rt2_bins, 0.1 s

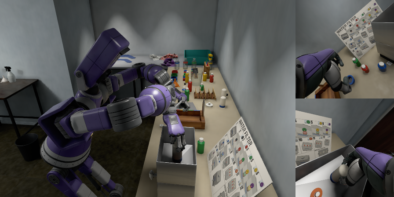R 494 -128 253, 0 0 -100, 39 -92 0, 34, tips 14 23 124, 24 72 125, 6 72 125, -10 43 56. L 496 201 234, 0 1 -100, -99 17 0, 23, tips 17 -20 106, 17 -73 108, 6 -44 74, -10 -40 66. Base. Camera 507 -847 818, -16 89 -43, 99 16 -4

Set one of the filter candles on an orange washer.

0 128 128 129 129 127 83 203 128 128 128 128 128 128 128 128 128 128 128 128 128 128 128 128 128 128 192 128 128 128 128 128 128 128 128 128 128 128 128 128 128 128
